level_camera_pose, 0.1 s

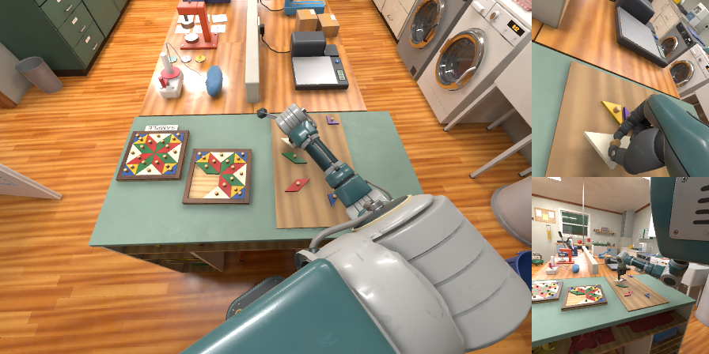R 102 643 534, 1 100 -1, 41 0 91, 1, tips 15 35 124, 16 58 126, 6 44 71, -10 41 63, -21 39 57. Base. Head -32 60. Camera 695, 0 87 49, 100 0 0
R526661384501600499541500591001t500500500i500500500m500500500r500500500l500500500 B500500500 E500500

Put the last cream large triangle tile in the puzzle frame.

R523657382501600499536500593000t500505499i500495499m500500497r500500498l500501498
